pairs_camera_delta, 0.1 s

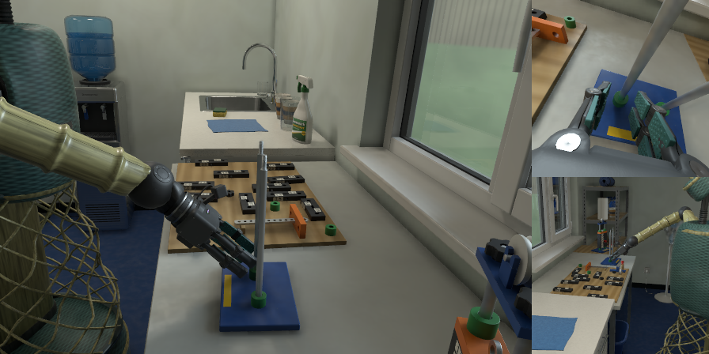R -46 160 801, 72 63 29, 7 35 -93, 42. Base. Camera 494, 4 -94 -35

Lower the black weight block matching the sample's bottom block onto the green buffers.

position x=-26 y=-22 z=+14 rotation rx=+1.5 ry=-0.5 rz=-0.7 grip=+10 | base forward=+0 left=+0 turn_left=+0.0
